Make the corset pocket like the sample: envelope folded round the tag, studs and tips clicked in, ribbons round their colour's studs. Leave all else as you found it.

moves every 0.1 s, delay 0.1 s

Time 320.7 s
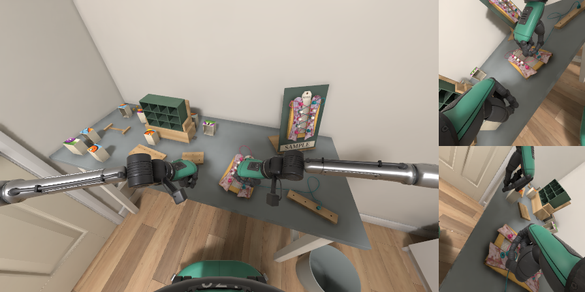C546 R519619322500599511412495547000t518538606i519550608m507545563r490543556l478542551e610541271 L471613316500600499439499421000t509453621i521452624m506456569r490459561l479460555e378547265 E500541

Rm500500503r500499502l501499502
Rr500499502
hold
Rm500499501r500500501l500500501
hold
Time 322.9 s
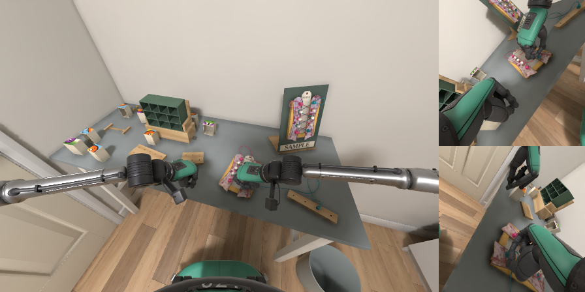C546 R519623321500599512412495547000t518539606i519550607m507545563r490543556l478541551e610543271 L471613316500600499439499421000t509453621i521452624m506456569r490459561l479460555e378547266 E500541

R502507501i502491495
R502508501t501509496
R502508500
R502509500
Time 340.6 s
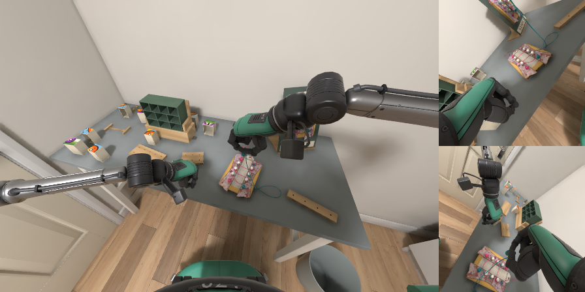C546 R509572321501599511412496548000t518539606i519550608m507545563r490543556l478542551e609523274 L471613316499600499439499421000t510454621i521452625m506456569r490459561l479460555e378547265 E500541

R472517528
R475519524
R477519522
R478520520
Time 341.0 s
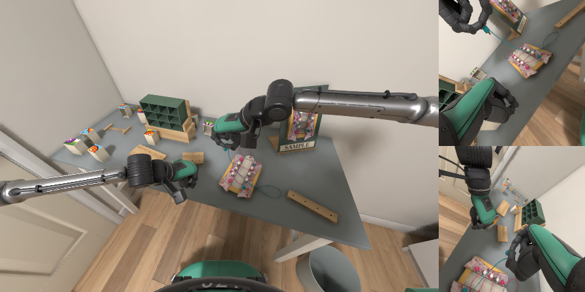C546 R498580332501599511412496548000t518539606i519550608m507545563r490543556l478542551e598526286 L471613316499600499439499421000t510454621i521452625m506456569r490459561l479460555e378547266 E500541

R479521519
R481520517
R489512511
hold
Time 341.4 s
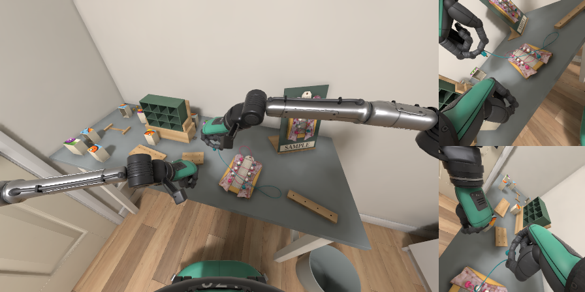C546 R491588339501599511412495548000t518539606i519550608m507545563r490543556l478542551e590529292 L471613316500600499439499421000t510454621i521452625m506456569r490459561l479460555e379547265 E500541

R500500500
hold
hold
hold
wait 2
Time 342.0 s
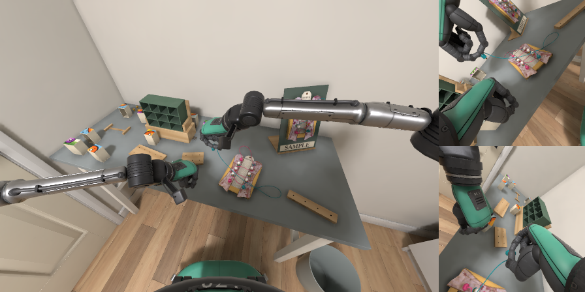C546 R491588339500599511412495548000t518539606i519550608m507545563r490543556l478542551e590529292 L471613316500600499439499421000t510454621i521452625m506456569r490459561l479460555e378547265 E500541

hold
hold
R495512506
R489524511e484508509
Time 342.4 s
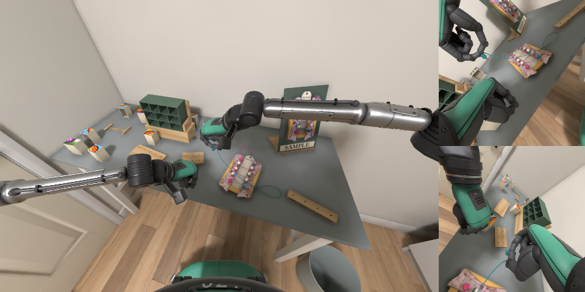C546 R491588340500599511413495548000t518539606i519550608m507545563r490543556l478542551e589530292 L471613316500600499439499421000t510454621i521452625m506456569r490459561l479460555e378547266 E500541

R486531513500499500500
R487530513
R489531510
R489531508
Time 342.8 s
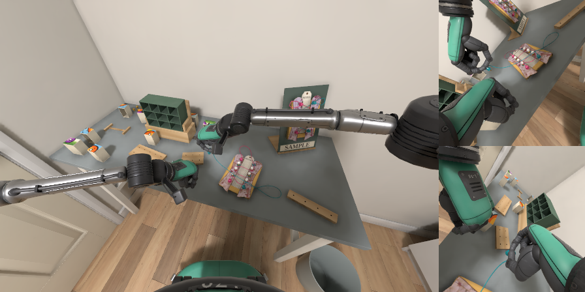C546 R485601345501599511412495548000t518539606i519550608m507545563r490543556l478542551e581536296 L471613316500600499439499421000t510454621i521452625m506456569r490459561l479460555e379547265 E500541

R491532506
R492533504e487515503
R496532502501500500500e490514501
R499529501e493514499 Lt501501500
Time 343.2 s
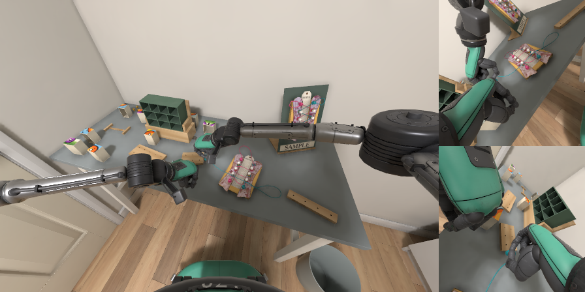C546 R481617348501599511412495548000t518539606i519550608m507545563r490543556l478542551e575543297 L471613315500600499439499421000t510454621i521452625m506456569r490459561l479460555e378547265 E500541

R500517500 Li501500500
R500507499
hold
hold
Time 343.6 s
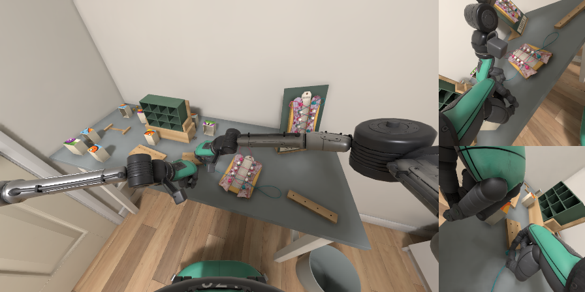C546 R481622348500599512412495548000t518539606i519550608m507545563r490543556l478542551e574546297 L471613316500600499439499421000t510455621i522452625m506456569r490459561l479460555e378547266 E500541

R513496508 Lt503484493i501517492
R526493513 Lt506468482i506531480m500500499r500499499l500500499
R534491504 Lt508465477i511534474m500500497r500499497l501499498
R535490489 Lt506479488i508516489
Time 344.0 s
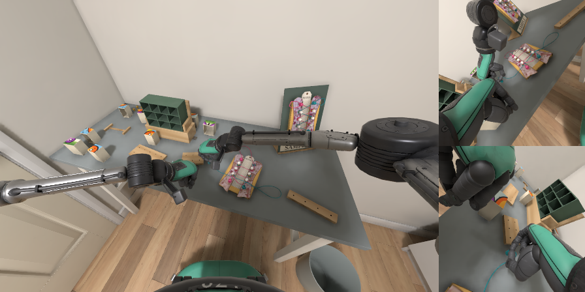C546 R488620351501599512412495548000t518539606i519550608m507545563r490543556l478542551e580544295 L471613316500600499439499421000t508444616i521469616m506455568r490459560l478460555e379547265 E500541

R535490479 Lt505492496i504497503m500499498r500499497l500499498
R534491475e536490481 Lt503500501i501484512m500499498l500500498
R534493474e534490479 Lt502507503i502481511r500499497l500500498
R534495474e532493476 Lt500516506i503479510m500499497l500499498
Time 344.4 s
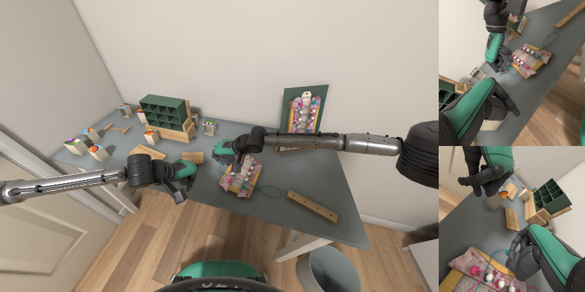C546 R503616342500599512412494548000t518539606i519550608m507545563r490543556l478542551e596540287 L471613316500600499439499421000t509441615i519468617m506451567r490458557l478459552e378547266 E500541

R535498475e531494473 Li503486506m500502499r500499499l500499499
R537500476e529494471 Lm501503500r500500502l501500501
R537502477 Lt502488494i500513493m501504502r500501503l501501503
R537503478 Lt506469483i505531480
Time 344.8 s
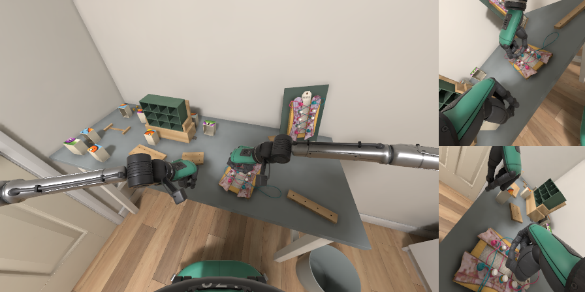C546 R518615332500599512412494548000t518539606i519550608m507545563r490543556l478542551e609538274 L471613316500600499439499421000t509455620i522451625m506454565r490457557l478458551e378547265 E500541

R536508481 Lt508465478i511534473m500501498r500500499l500500499
R535512485 Lt506481490i508513490r500499497
R531515491 Lt504493497i503494504m500499498
R527517499 Lt503502501i501482513m500499498r500499498l500499498
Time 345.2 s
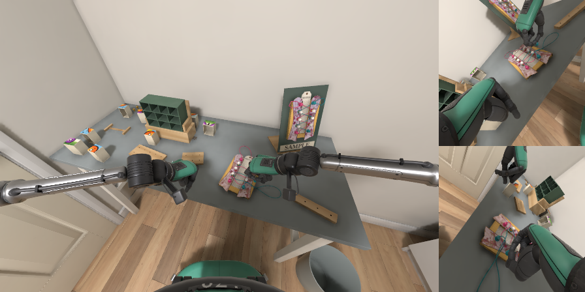C546 R533619324500599512412494548000t518539606i519550608m507545563r490543556l478542551e616537262 L471613316500600499439499421000t508441614i523478609m506453565r490457556l478459551e378547266 E500541

R522512512 Lt502509504i501479513r499499498
R517506523 Lt500517507i503477512m500500498r499499498l500499498
R514501529 Lt500524507i502481508m500505510r500503510l501503508
R513500528 Lt501507499i502504498m500505510l501503509
